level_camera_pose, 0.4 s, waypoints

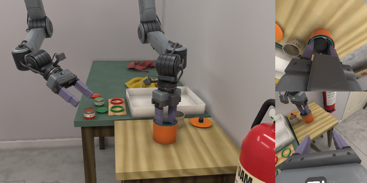R -189 308 787, 78 54 -31, -38 0 -93, 74. L 104 394 783, 0 100 0, -81 0 -59, 49. Base. Camera 464, 0 34 94, 100 -1 0
R453577447578554469462500407074 L526599446500600500419500441049 B500500500

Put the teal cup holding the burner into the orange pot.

L526602446500600500419500441052
